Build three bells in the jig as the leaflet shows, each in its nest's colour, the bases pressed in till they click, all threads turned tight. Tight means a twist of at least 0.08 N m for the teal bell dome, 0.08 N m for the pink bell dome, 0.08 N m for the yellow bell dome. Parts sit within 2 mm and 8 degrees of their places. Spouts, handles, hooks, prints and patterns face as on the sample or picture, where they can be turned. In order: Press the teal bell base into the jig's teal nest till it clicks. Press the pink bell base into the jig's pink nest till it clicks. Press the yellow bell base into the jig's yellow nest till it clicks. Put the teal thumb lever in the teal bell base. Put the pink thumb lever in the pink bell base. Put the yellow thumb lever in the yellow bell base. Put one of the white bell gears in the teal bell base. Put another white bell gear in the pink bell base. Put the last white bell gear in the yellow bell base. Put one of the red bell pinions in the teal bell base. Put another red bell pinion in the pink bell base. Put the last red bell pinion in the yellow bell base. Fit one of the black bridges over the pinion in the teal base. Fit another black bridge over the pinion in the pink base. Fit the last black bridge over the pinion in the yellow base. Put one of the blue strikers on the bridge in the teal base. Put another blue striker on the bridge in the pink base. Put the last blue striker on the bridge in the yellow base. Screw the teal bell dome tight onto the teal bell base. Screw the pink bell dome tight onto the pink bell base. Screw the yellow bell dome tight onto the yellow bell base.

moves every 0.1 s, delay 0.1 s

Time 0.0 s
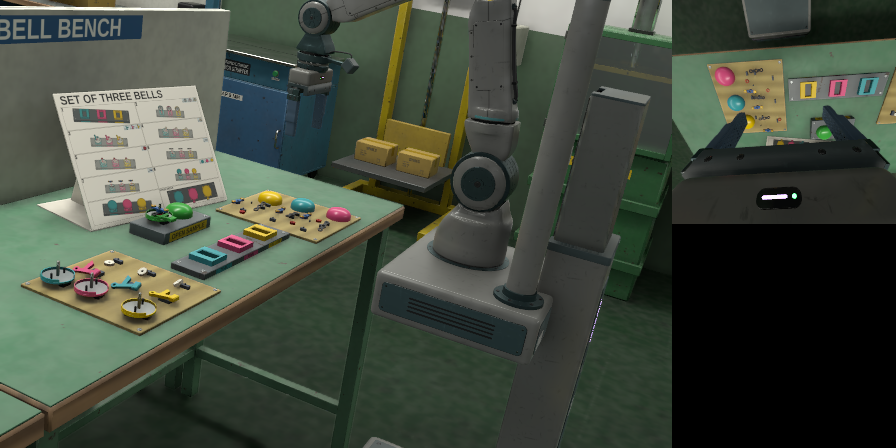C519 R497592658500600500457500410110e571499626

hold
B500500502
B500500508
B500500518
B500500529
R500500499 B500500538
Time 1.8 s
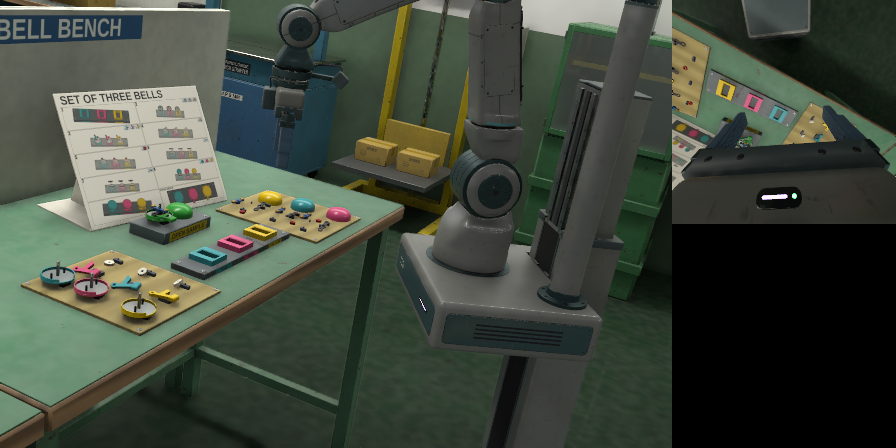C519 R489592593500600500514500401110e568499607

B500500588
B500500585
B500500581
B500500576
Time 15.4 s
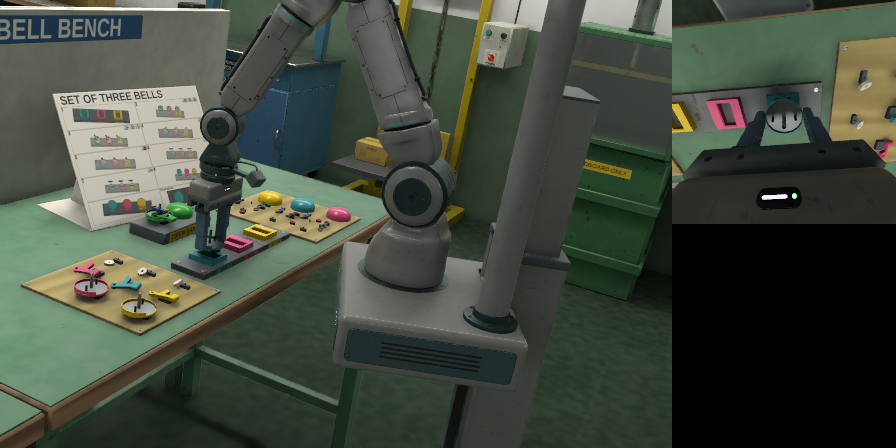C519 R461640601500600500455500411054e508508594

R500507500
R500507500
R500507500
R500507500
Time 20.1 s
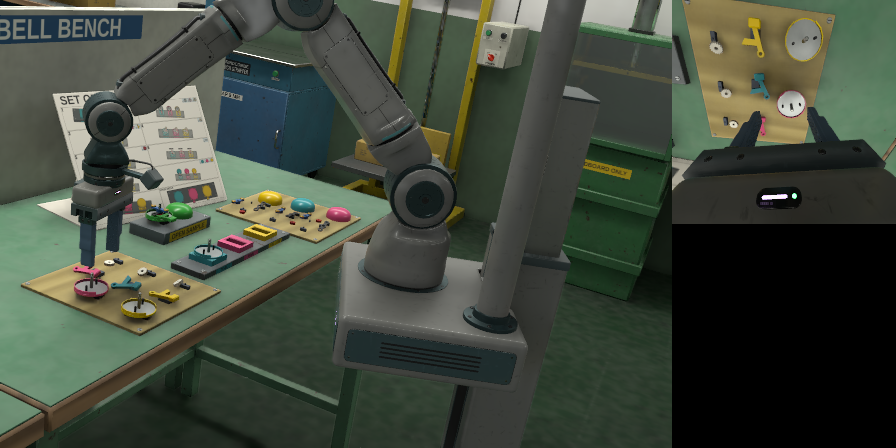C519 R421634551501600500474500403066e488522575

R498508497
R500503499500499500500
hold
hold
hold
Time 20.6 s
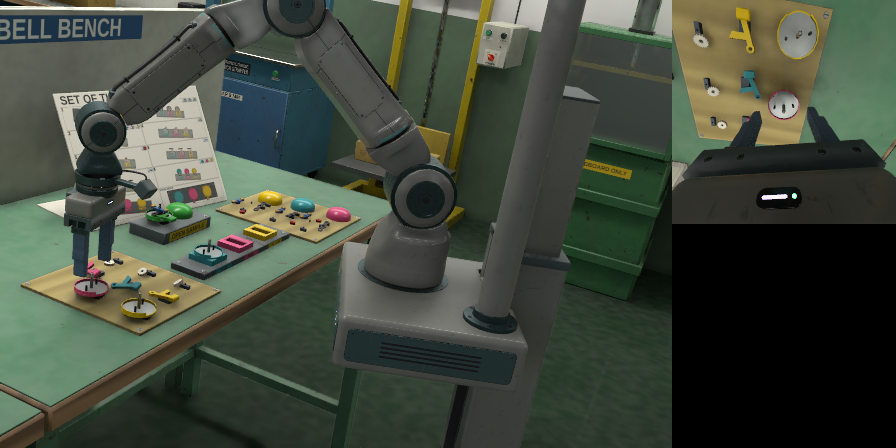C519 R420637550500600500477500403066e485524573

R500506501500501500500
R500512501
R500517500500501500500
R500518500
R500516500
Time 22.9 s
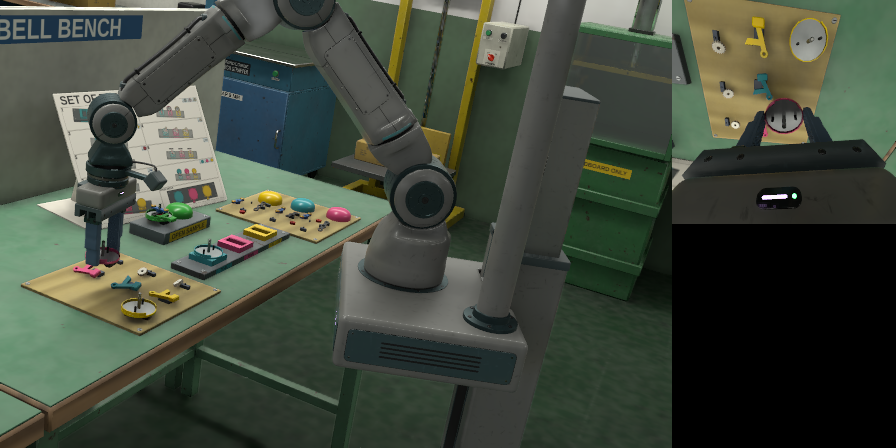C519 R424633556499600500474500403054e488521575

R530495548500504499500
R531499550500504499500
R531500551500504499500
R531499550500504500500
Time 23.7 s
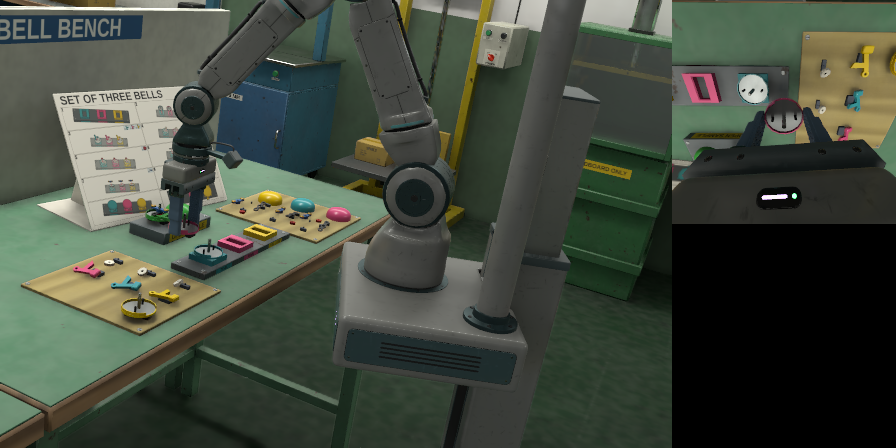C519 R451631594499600500463500407054e509508590

R531500550500504500500
R531502550501504500500
R530505547500504499500
R524514538500503499500
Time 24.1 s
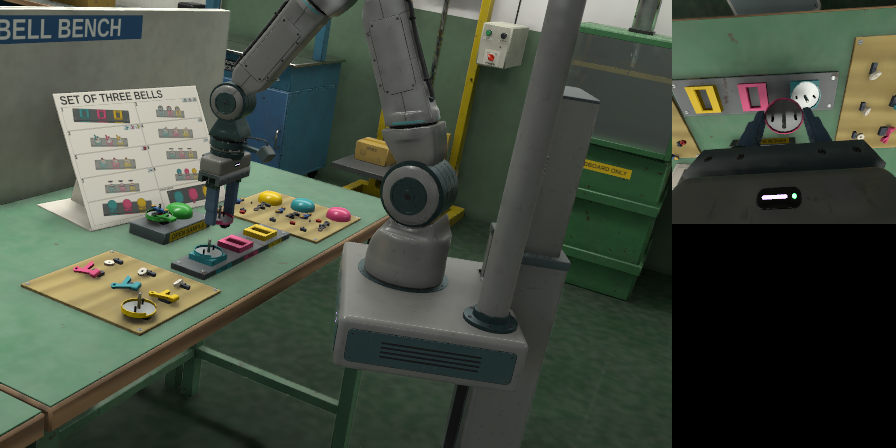C519 R465631614499600500458500409054e517505595

R517521527500503500500
R508523514
R503518505
R500510501
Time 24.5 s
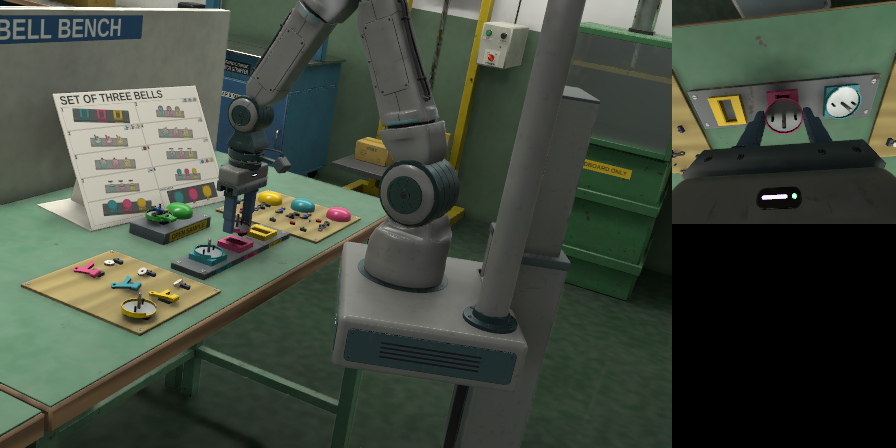C519 R471639623500600499455499411054e515507602

hold
R500500500
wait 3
R500502500
R500505500500501500500
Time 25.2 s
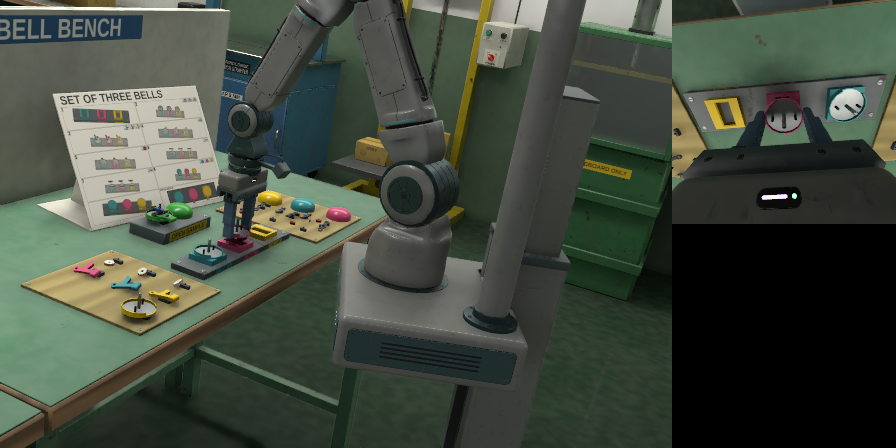C519 R471641623500600500455500411054e513508603

R500507500
R500507500
R500507499
R500507500
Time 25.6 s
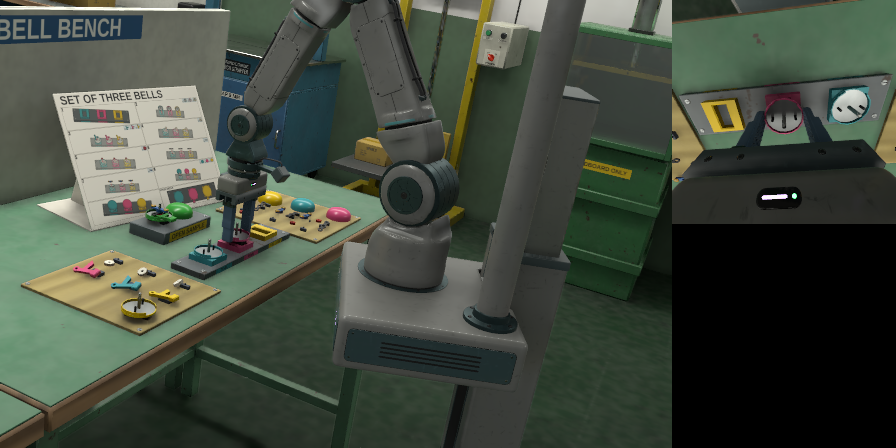C519 R471643623500600500454500411054e511509604

R499506500
hold
R498504501
hold
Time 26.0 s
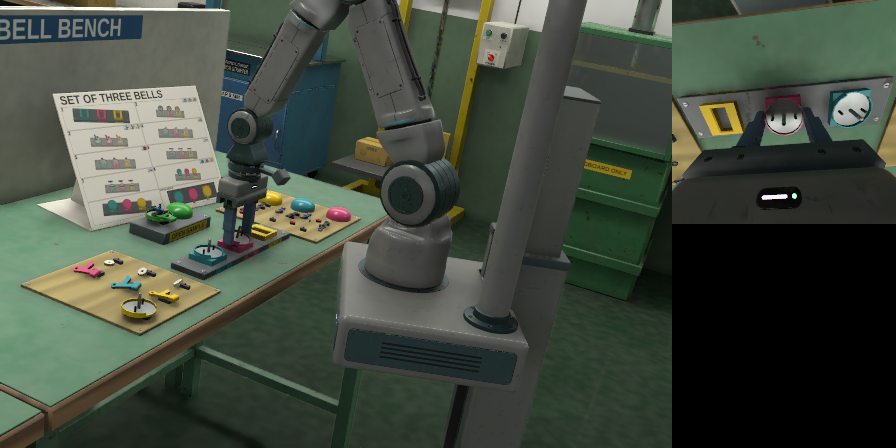C519 R472644623500600499454500411054e511510604

hold
R499501500
R500499500500499500500e503500503
R500498500499499497500
R500497500497500494500
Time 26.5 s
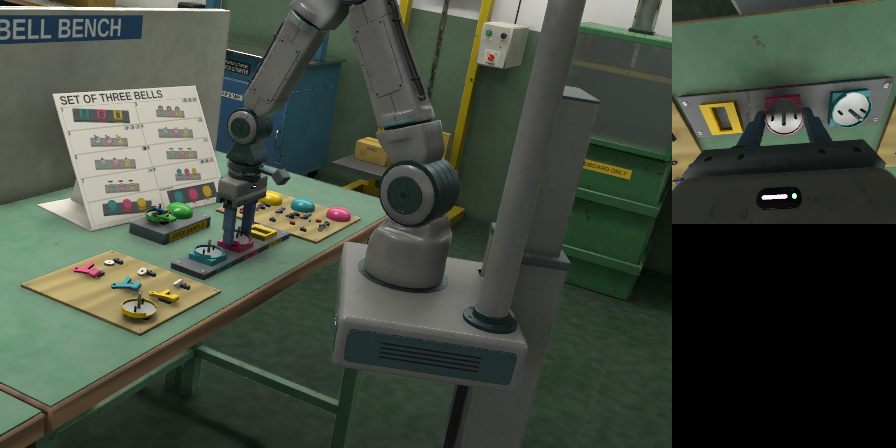C519 R472644622500600499455500411054e511510604

R500498500496500492500
R500499500496500491500
R500501500497500492500
R499501500497500494500
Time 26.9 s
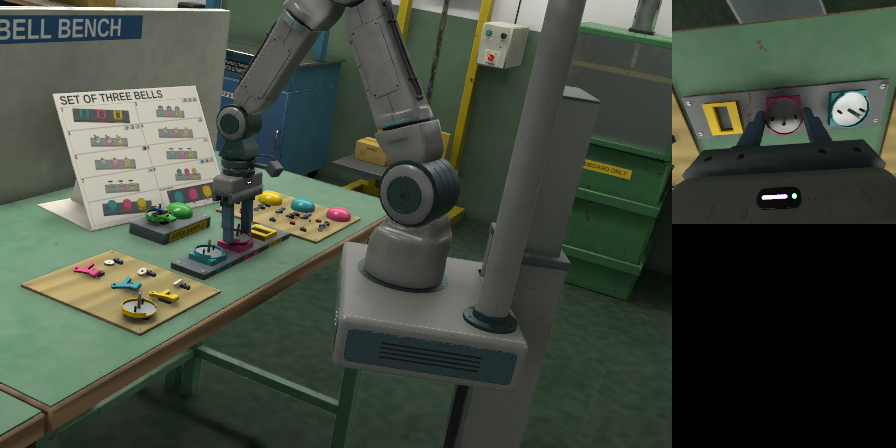C519 R472643623511599494455499411054e509511606

R500501500498500496500
hold
R500500500
hold
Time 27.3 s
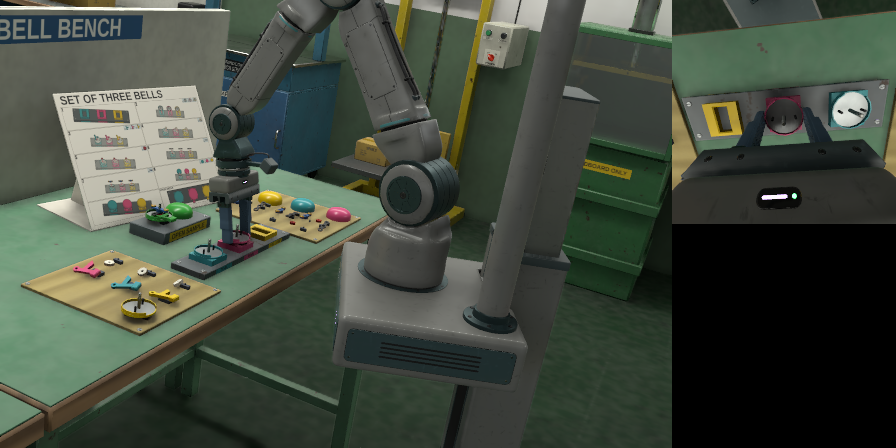C519 R472644623516598491455499411054e506513608

hold
R500501500
R500503500
R500504500
R500503500
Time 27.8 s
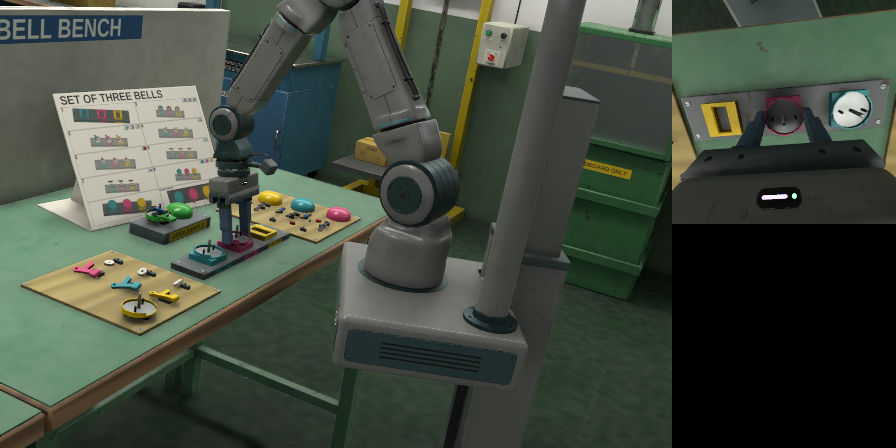C519 R472644623516598491455499411054e506513608

R500502500
hold
hold
R500506500
R501510500
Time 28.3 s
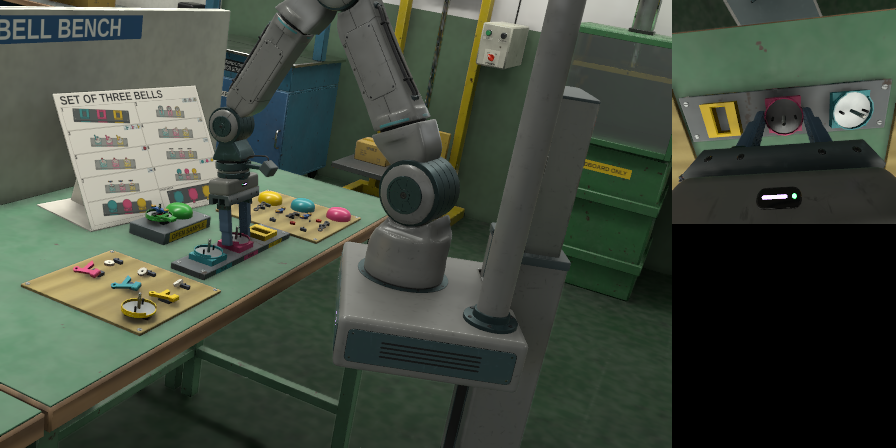C519 R471645623516598491455499411054e506514608

R501513500500500500500
R501516500
R501516500
hold
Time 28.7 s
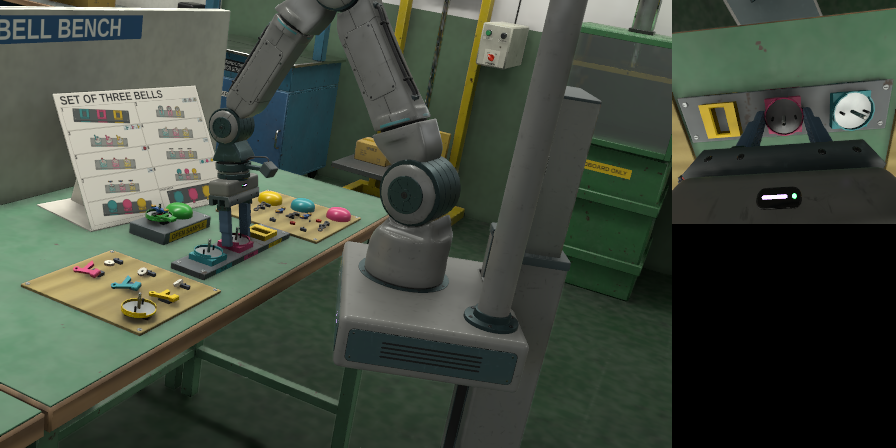C519 R472645623515598491455499411054e505514609

hold
hold
R500506500
R500499501
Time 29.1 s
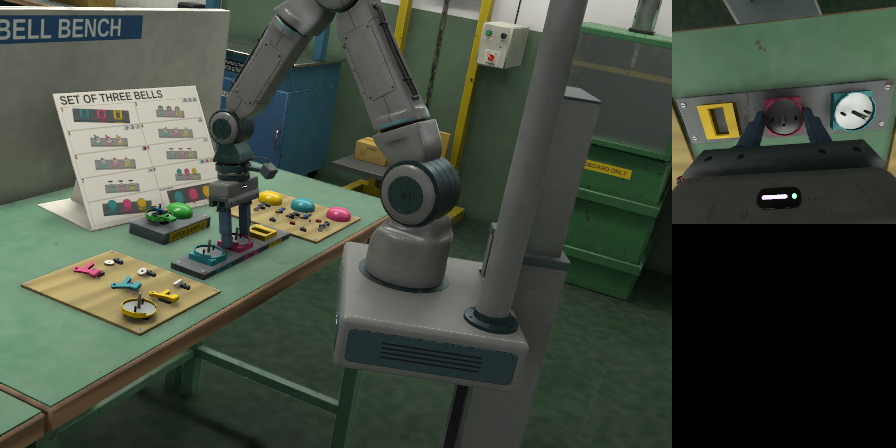C519 R472646623516598491455499411054e504514609

R500498501
hold
hold
R500499501500500500510
R500499501500500500509
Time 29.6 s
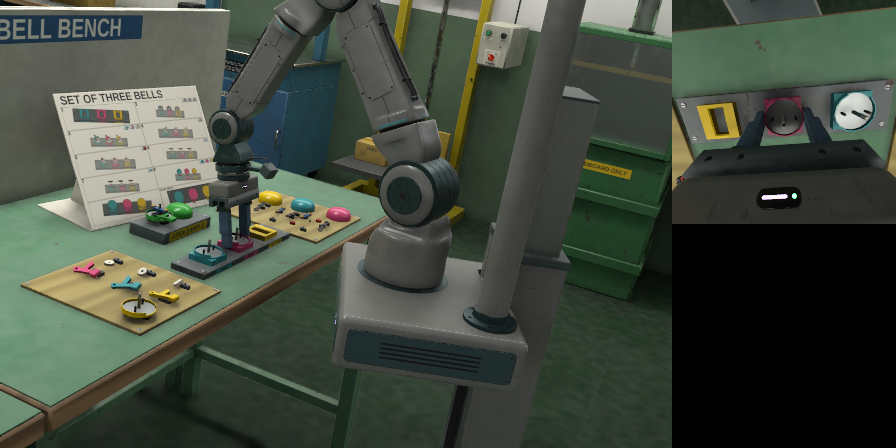C519 R472646623516598491455499411054e505514609

hold
hold
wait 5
R500501499
hold
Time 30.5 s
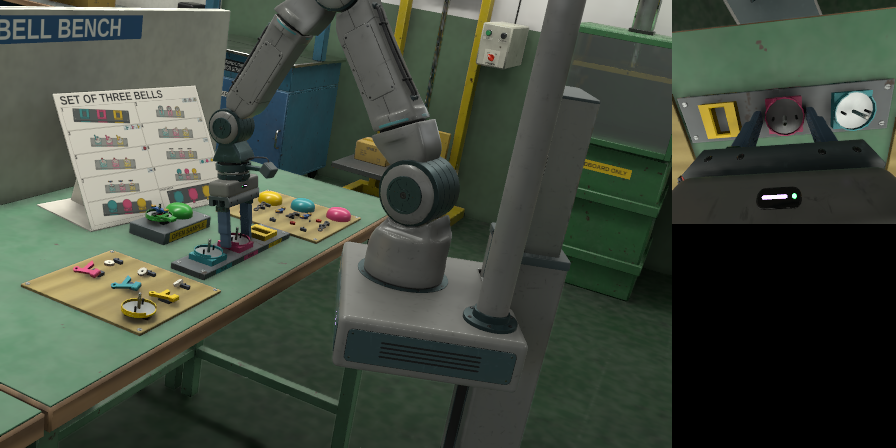C519 R472646623516598491455499411063e505514609

hold
hold
R500492500
R500483500
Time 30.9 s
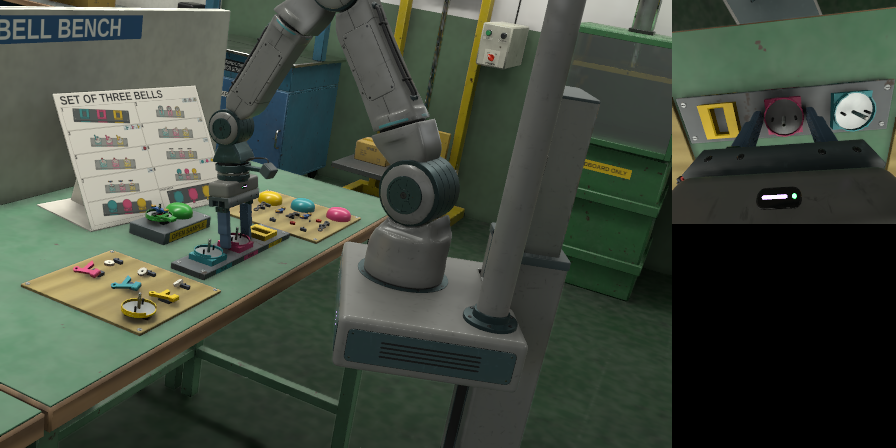C519 R472646623516598491455499411063e505514609

R500473499
R499469495500500500503
R495473482500498501500
R490481467500497502500
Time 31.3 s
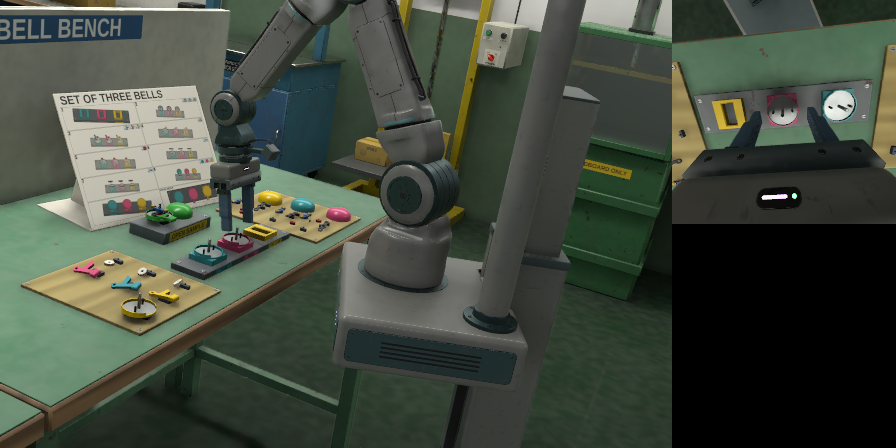C519 R471635621515598491455499411066e511510605

R487491454500496502500
R485497446501495502500
R485500443501494503500
R484500443500494504500
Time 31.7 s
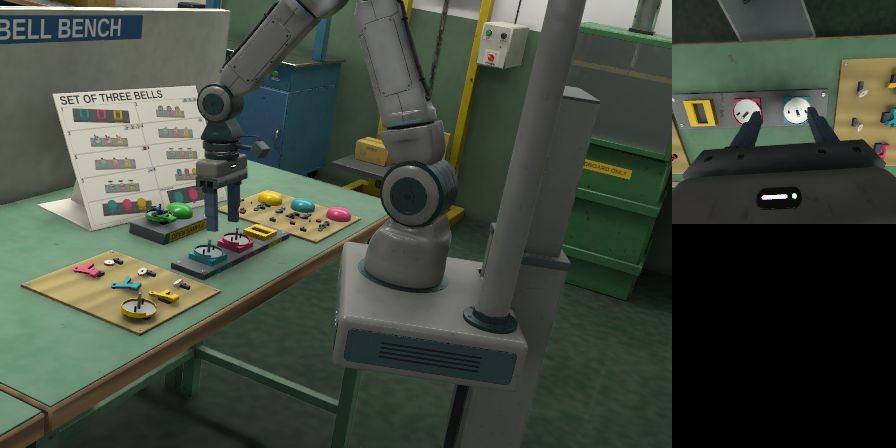C519 R465632603513599494461499408066e513507597

R484500444500494504500
R484500443500494503500
R484500443501494503500
R484500443501494503500
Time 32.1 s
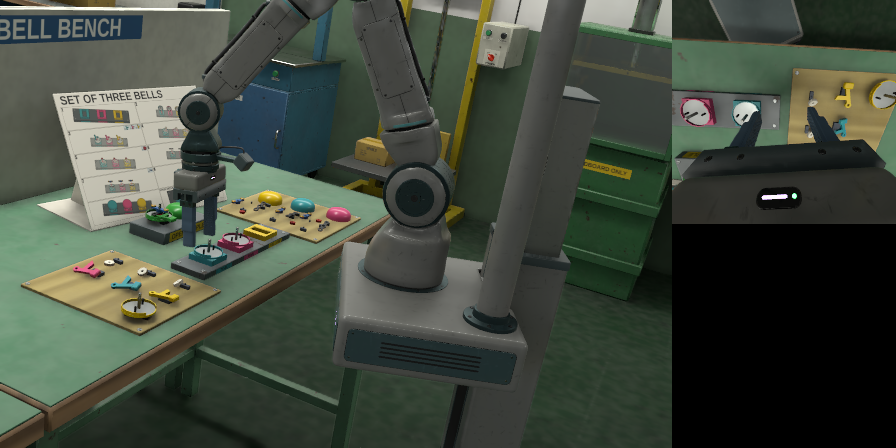C519 R457632580509600496469498405066e510507589

R484500444500494503500
R485500444500494503500
R485500444501494504500e486509480
R485501444501495504500e485510478
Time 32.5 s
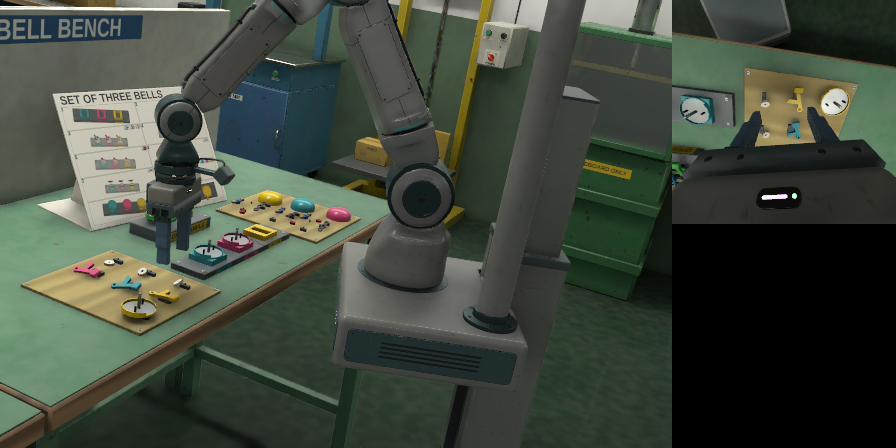C519 R450631558505600498477499403066e505510580

R486505450501495503500
R488510458501495503500
R492513473500495502500
R496513487500497502500
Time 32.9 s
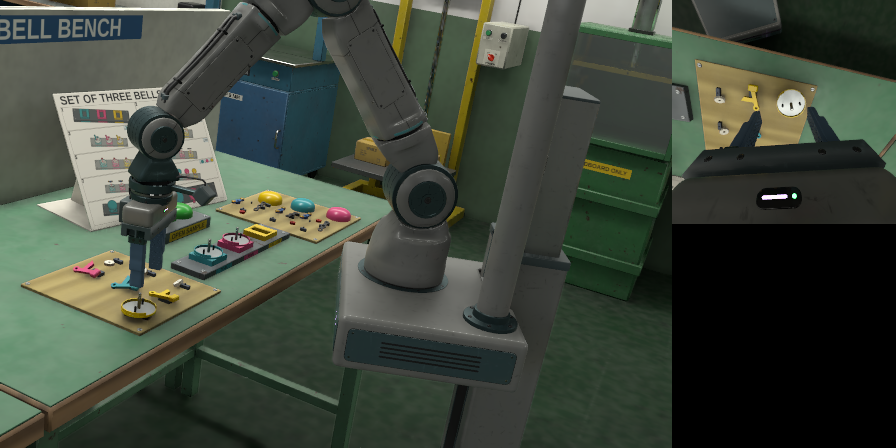C519 R443634539501600500484500401066e498514571

R499508497
hold
R500500500
hold
hold
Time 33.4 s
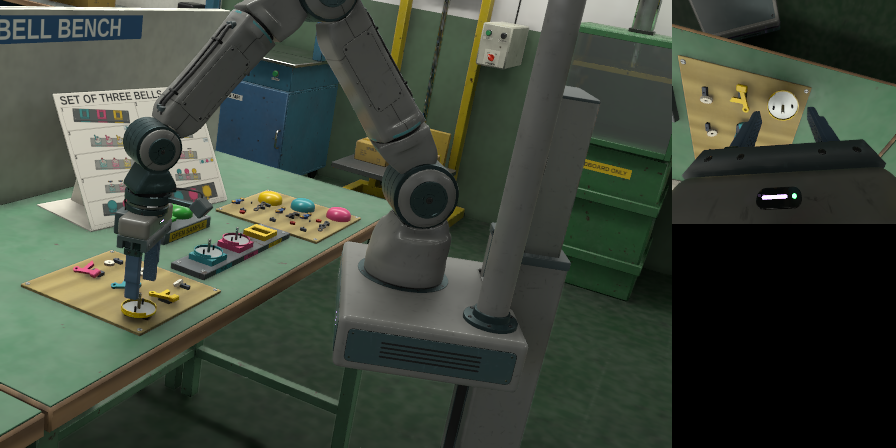C519 R442637537499600500486500401066e495516568

hold
hold
R500500501
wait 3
R500505501
R500511501
R500517501
